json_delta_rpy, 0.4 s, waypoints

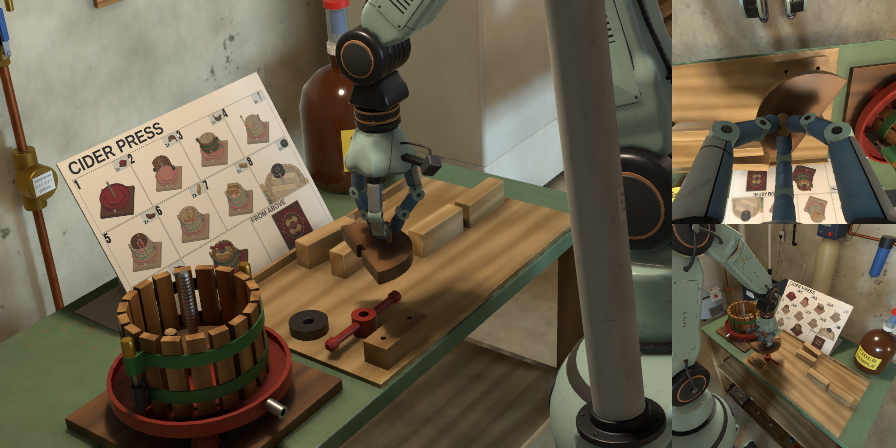R 339 19 175, 1 0 -100, 59 81 0, 10, tips 0 -14 145, 11 6 144, -11 7 145. Base. Camera -475 1050 865, 58 -67 -46, -78 -62 -8

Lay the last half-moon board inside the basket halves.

{"arm": {"position": {"x": 2.9, "y": 147.7, "z": 64.1}, "rotation": {"roll": 0.4, "pitch": 0.8, "yaw": -28.7}, "grip": 0.00, "thumb": {"thumb_x": 0.0, "thumb_y": 10.9, "thumb_z": -5.3}, "index": {"index_x": -13.0, "index_y": -7.2, "index_z": -7.9}, "middle": {"middle_x": 13.9, "middle_y": -8.7, "middle_z": -8.3}}, "base": {"forward": -0.1, "left": -0.1, "turn_left": 0.0}}
